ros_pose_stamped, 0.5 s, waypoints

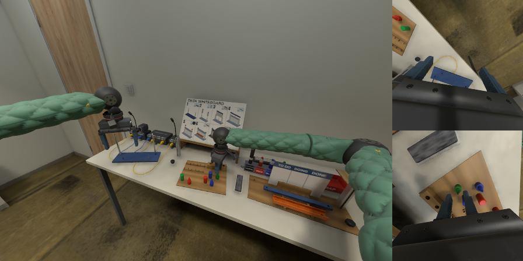R 660 -268 72, 0 0 -100, -70 72 0, 27. L 716 186 262, 0 0 -100, 0 100 0, 110. Base. Camera 152 -22 577, 88 -21 -44, -23 -97 0
right_pose: {position: {x: 0.6605, y: -0.2685, z: 0.0721}, orientation: {x: -0.377, y: 0.926, z: 0.000, w: 0.002}}
right_gripper: {position: 0.0269}
left_pose: {position: {x: 0.7160, y: 0.1862, z: 0.2617}, orientation: {x: 0.000, y: -1.000, z: -0.001, w: 0.001}}
left_gripper: {position: 0.1100}
base: {forward: 0.0000, left: 0.0000, turn_left: 0.000}

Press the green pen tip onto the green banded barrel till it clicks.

right_pose: {position: {x: 0.6606, y: -0.2679, z: 0.0476}, orientation: {x: -0.377, y: 0.926, z: 0.000, w: 0.001}}
left_pose: {position: {x: 0.7166, y: 0.1868, z: 0.2612}, orientation: {x: 0.001, y: -1.000, z: 0.000, w: 0.001}}
base: {forward: -0.0001, left: -0.0001, turn_left: -0.001}
